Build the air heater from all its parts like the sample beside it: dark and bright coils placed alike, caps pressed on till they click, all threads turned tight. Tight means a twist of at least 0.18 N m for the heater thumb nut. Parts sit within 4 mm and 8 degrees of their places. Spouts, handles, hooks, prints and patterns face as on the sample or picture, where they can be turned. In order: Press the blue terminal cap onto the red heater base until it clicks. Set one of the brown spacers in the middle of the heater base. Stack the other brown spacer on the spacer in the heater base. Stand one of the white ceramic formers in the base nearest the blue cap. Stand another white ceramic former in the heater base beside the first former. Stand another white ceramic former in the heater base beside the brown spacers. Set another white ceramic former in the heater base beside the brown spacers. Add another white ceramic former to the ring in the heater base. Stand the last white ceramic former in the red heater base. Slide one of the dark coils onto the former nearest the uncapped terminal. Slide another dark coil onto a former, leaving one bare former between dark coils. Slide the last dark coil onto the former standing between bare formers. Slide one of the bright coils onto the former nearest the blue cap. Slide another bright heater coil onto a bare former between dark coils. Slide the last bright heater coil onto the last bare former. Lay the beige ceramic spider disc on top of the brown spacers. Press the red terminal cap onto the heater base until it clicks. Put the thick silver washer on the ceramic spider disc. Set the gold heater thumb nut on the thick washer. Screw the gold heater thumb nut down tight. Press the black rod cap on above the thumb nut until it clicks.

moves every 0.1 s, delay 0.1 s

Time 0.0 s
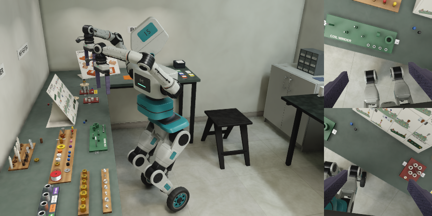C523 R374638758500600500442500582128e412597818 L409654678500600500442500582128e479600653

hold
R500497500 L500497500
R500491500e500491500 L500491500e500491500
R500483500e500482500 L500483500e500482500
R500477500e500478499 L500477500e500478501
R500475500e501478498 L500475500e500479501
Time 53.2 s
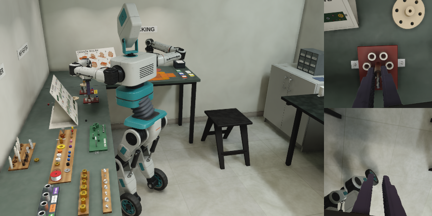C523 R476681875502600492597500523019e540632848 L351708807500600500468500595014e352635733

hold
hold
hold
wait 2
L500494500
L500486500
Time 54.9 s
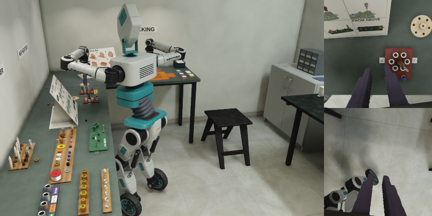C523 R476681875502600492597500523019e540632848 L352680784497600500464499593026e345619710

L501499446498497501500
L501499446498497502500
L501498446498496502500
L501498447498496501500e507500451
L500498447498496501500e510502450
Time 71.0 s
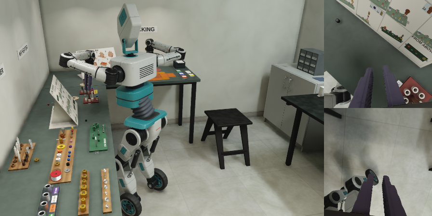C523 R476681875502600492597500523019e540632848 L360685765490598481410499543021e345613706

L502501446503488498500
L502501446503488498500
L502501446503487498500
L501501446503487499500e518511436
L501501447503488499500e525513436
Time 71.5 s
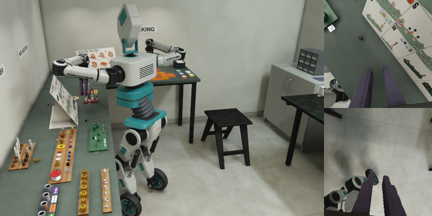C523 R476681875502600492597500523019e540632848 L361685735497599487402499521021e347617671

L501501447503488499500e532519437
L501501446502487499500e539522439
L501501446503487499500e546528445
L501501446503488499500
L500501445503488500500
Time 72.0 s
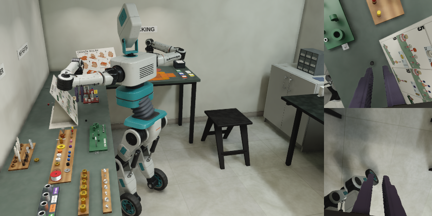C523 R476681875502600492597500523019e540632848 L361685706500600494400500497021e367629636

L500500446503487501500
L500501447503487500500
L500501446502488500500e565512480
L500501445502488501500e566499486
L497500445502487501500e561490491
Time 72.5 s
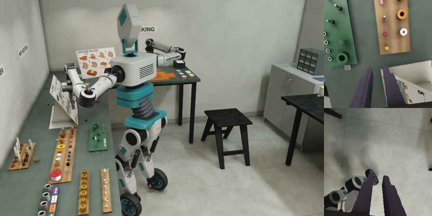C523 R476681875502600492597500523019e540632848 L361685673500600502404500472021e410643616

L493500447503487501500e550482497
L487500448503488502500e540474499
L482500449503488503500e524478502
L476500451502487502500e507491500
L470500454502488502500
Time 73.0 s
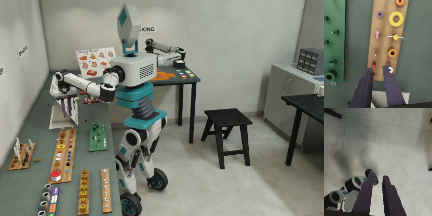C523 R476681875502600492597500523019e540632848 L356685647496600508412501452021e428634616

L465501458502489503500
L462501461502488503500
L458500465502489502500e469502499
L455501468502490502500e463504501
L453501469501490503500
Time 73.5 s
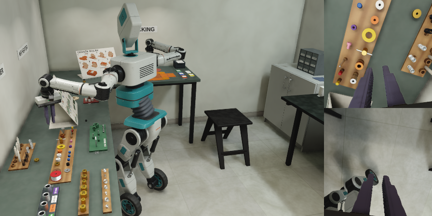C523 R476681875502600492597500523019e540631847 L337685624490599513425501433021e418633615

L453500470501490503500
L452500471501490503500
L452502471501490503500
L455506472501491503500
L460512475500492503500
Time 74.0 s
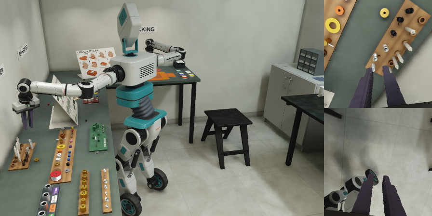C523 R476681875502600492597500523019e540631847 L312685607484598514439501421021e394632619

L472523483499494502500
L483530492
L492526497499499501500
L497517500
L500508500
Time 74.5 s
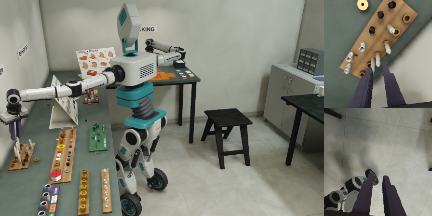C523 R476681875502600492597500523019e540631847 L299697599480597513446500416021e379633626

L500503500
hold
hold
hold
Re499507501 L500504500e501507500
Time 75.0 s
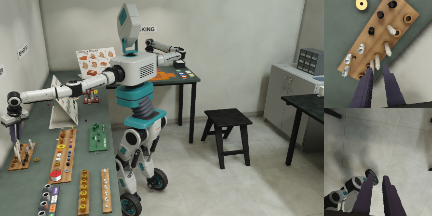C523 R476681875502600492597500523019e540631847 L299699599479597513446500416021e379633626

L500508500
L500511500
L500514500
L501517500
L500516500
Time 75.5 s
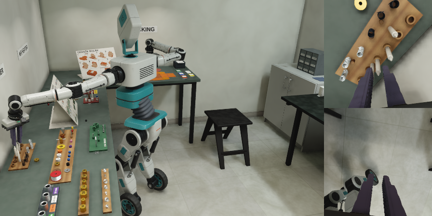C523 R476681875502600492597500523019e540633848 L300705599479597513446500416021e379635626

L500512500
L500509500
L500506500
L500503500
hold
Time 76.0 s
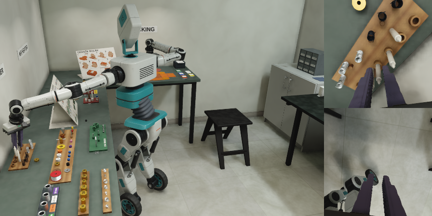C523 R476681875502600492597500523019e540633848 L300710599479597513446500416021e378636627

hold
L500500500500500500488
hold
hold
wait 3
L500494500
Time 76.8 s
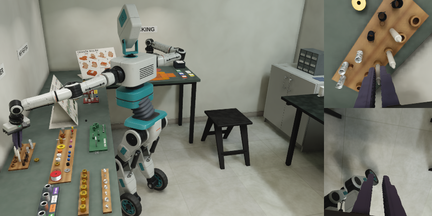C523 R476681875502600492597500523019e540633848 L300710599479597513446500416010e378636627

L500485500
L500472500
L500461500
L501455501
L503454504
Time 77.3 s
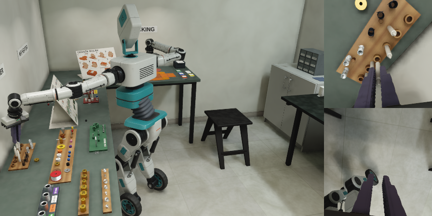C523 R476681875502600492597500523019e540633848 L299699599479597513446500416010e379634626

L509458514
L517465524
R500500500 L525478533499500499500e536501483
L530491541499500498500e537504484
R500500500 L532498545500500497500
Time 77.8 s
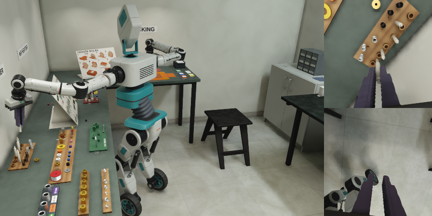C523 R476681875502600492597500523019e540633848 L307678608479597511447499415010e390633621

L532501546
L532502546501500498500
L532501546501500498500
L531501547500500497500e517503497
L530501547e510503499
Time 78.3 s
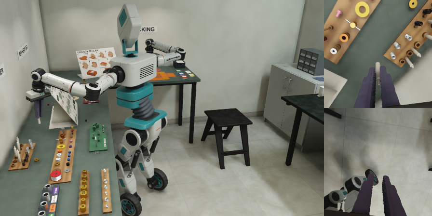C523 R476681875502600492597500523019e540632848 L324678632482598510447498415010e407634616

L529500548501501497500e507502499
L529500548501501497500e503499500
L527501549e498501500
L526501550500500498500
L524501551
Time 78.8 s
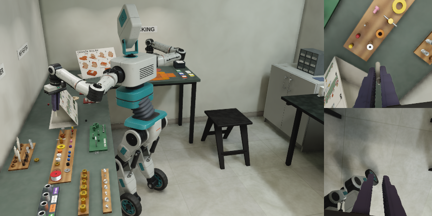C523 R476681875502600492597500523019e540633848 L341678661485599508447499415010e410634616

L523501551501501497500
L522501551
L519501552500500498500
L517500553
L514500553
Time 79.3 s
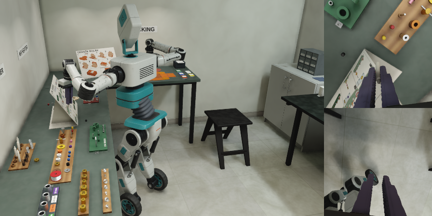C523 R476681875502600492597500523019e540633848 L352678686487599507447499415010e396633619

L511501553
L509501554502500500500
Re500500499 L506500554e444501547
L504500554501500501500e450499552
L502500555
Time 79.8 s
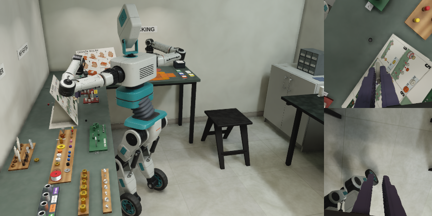C523 R476681875502600492597500523019e540633848 L357678718487599508447500415010e358633645

L501500555502500501500
L501500555
L502500554502501501500e480491555
L501500554502501502500e486486551
L500500554502500502500e491489553
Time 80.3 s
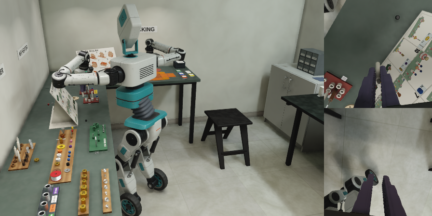C523 R476681875502600492597500523019e540634848 L358678746485599509447500415010e345632671

L500500554502500502500
L500500555
L501500555502501502500
L501500554
L500501554502500502500
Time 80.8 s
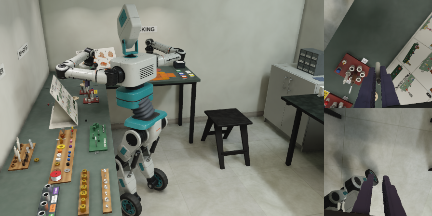C523 R476681875502600492597500523019e540634848 L359678776482598510447499415010e342628701

L500503553
L500512545502500502500
L499522535
L499530522502501501500
L499535511
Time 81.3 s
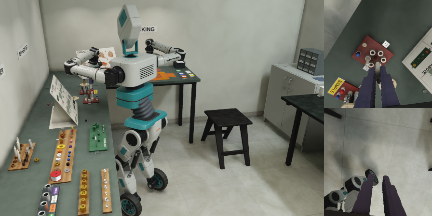C523 R476681875502600492597500523019e540634848 L359683802479597511447499415010e348629724

L499537504
L499535501
L499527500
L500517500
L500508500
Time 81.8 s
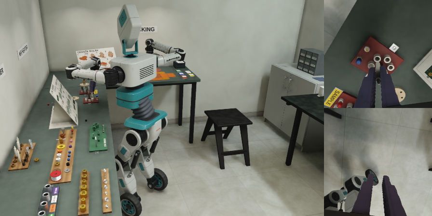C523 R476681875502600492597500523019e540634848 L359702805479597513447500415010e348639725

L500503500
hold
hold
hold
L500504500
L500508499
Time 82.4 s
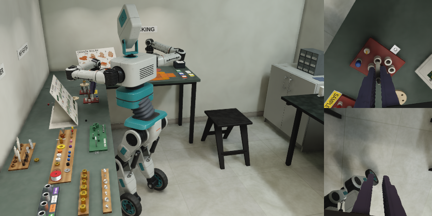C523 R476681875502600492597500523019e540634848 L359704805479597513446500416010e348640725

L500508499
L500507500
L500507500
L500507500
L500507500
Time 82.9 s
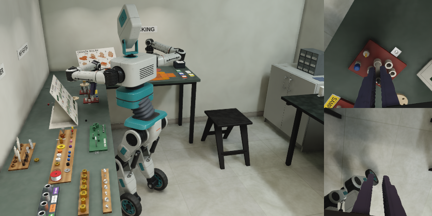C523 R476681875502600492597500523019e540634848 L359708804479597513447500416010e349642725

L500506500
hold
L500501500
hold
hold
L500501500500500500506
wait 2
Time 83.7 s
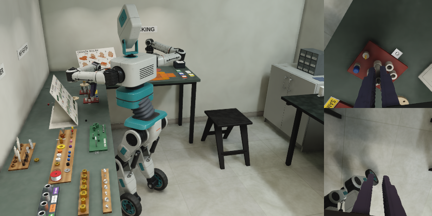C523 R476681875502600492597500523019e540634848 L359710805479597513447500415010e349643725

hold
hold
hold
hold
hold
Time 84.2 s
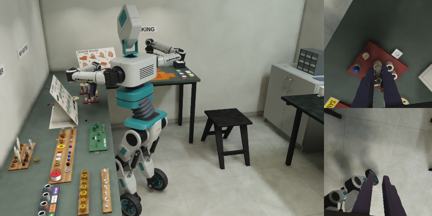C523 R476681875502600492597500523019e540634848 L359711804479597513447500416016e349643725

hold
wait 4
L500493500
L500485500
L500474499
L500464497
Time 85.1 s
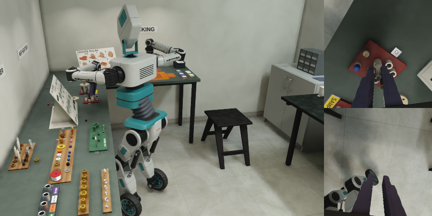C523 R476681875502600492597500523019e540634848 L359707804479597513447500416016e348642725

L499460488500499499500
L498462476500497499509
L497473463499496499500
L496485453499496499500
L496492449499496499500
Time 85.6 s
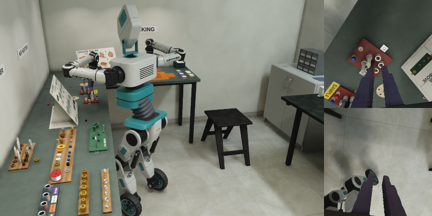C523 R476681875502600492597500523019e540634848 L358688794479597513450501414025e345633716

L496494448499495499500e493496456
L496495447498495499500e495496452
L496496447498495499500
L496496447499495499500
L496495447499495499500
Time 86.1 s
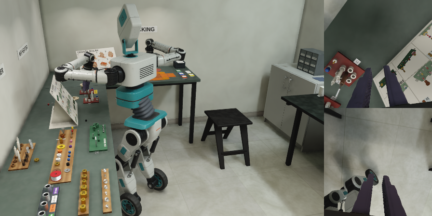C523 R476681875502600492597500523019e540633848 L356684763479597510458500409025e342631684

L496496447499495499500
L496496448499495498500
L496496447498495498500
L496496447498495499500
L497495448499495500500
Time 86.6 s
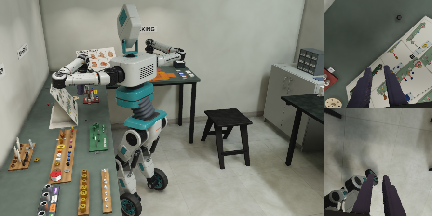C523 R476681875502600492597500523019e540633848 L354682736481598508466501406025e349632660

L497495448499495499500
L496496447499495499500
L495497448499495499500
L494497448499495500500
L493497448499495500500e553505466
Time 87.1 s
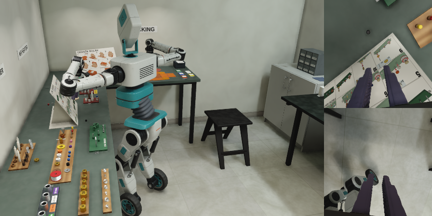C523 R476681875502600492597500523019e540633848 L351679707481598506475501403025e372633631

L492498448499495500500e552507473
L491500448499495500500e549507479
Re501496499 L489501448499495500500e545507486
L488501449500494500500e539507491
L486502449500494501500e533504495
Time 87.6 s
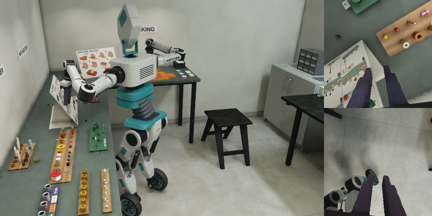C523 R476681875502600492597500523019e540633848 L347679678481598504484500401025e401637617

L485503449499495501500e528504496
L485503450499495501500e522501498
L484504451499494501500e515502499
L483505451499494501500e509500500
L482505451499494501500e504500500
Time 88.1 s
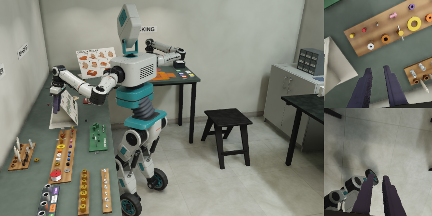C523 R476681875502600492597500523019e540633848 L339680650480598502494501400025e415639615

L481504451499494502500e502500500
L481505451499495502500e499501500
L480505451499495501500e494497500
L480506452499494501500e490496500
Re500499500 L479505452499494501500e486497501
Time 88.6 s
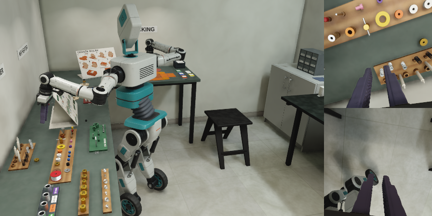C523 R476681875502600492597500523019e540634848 L328684620478598499506501400025e414638615

L478505452499494502500e482500502
L477506453499494502500e478499503
Re500503500 L478507453499494501500e473496504
L478507454499495501500e470495506
L479510457499495502500e468499508
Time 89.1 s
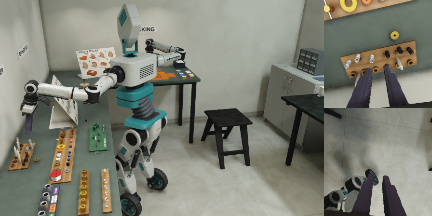C523 R476681875502600492597500523019e540632848 L318687595477597497516501401025e404637617

L483518468498496502500
L489525481498497501500
L493521491
L496515498
L499508501
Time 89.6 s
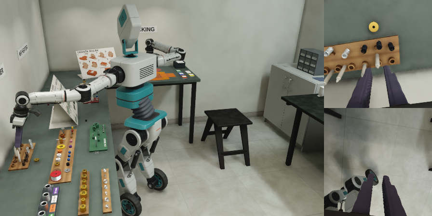C523 R476681875502600492597500523019e540633848 L311697580476597495522500403025e392637620

L500503500
hold
L499500501
hold
hold
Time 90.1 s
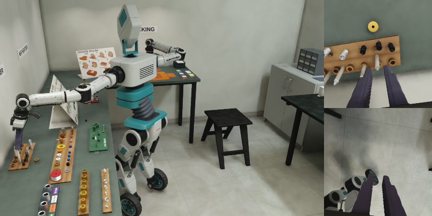C523 R476681875502600492597500523019e540633848 L310699580476597494522500403025e393637620

L500506500
L500512500
L500517500
L500519500
L500517500
